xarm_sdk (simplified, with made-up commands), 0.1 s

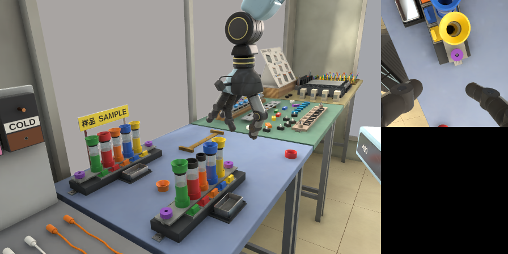R 481 -123 170, 1 0 -100, 75 -66 0, 61, tips 0 -44 175, 30 119 162, 0 41 178, -30 124 158. Base. Camera 428 648 426, 25 -92 -31, -97 -25 -4
arm.set_servo_cartesian([481.0, -123.2, 169.8, 179.9, -0.4, 48.6])
arm.set_gripper_position(343)
arm.move_thumb(0.0, -43.7, 175.4)
arm.move_index(30.3, 118.5, 162.4)
arm.move_middle(0.0, 41.0, 177.8)
arm.move_ring(-30.3, 123.7, 157.7)
base.move(0.0, 0.0, 0.0)

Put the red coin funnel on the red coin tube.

arm.set_servo_cartesian([439.8, -175.2, 147.7, 179.9, 0.1, 48.3])
arm.set_gripper_position(347)
arm.move_thumb(0.0, -44.1, 175.5)
arm.move_index(30.3, 126.5, 155.4)
arm.move_middle(0.0, 40.5, 177.8)
arm.move_ring(-30.3, 124.4, 156.9)
base.move(-0.1, 0.0, 0.0)
